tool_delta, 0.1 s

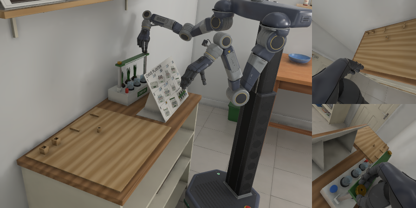R -44 560 1935, 0 100 0, -19 0 -98, 20, tips 15 28 124, 24 64 125, 6 63 124, -10 40 65, -21 39 59. L 203 511 1251, 0 100 0, 93 0 36, 96, tips 15 12 123, 21 -106 124, 4 -106 125, -13 -107 122, -28 -104 102. Base. Camera 835, 2 45 89, 100 -5 0

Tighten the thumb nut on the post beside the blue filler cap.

R501500501500500543483t502519494i498490497m499493497r500500497l501501498 L500501500500500500500 B500500500
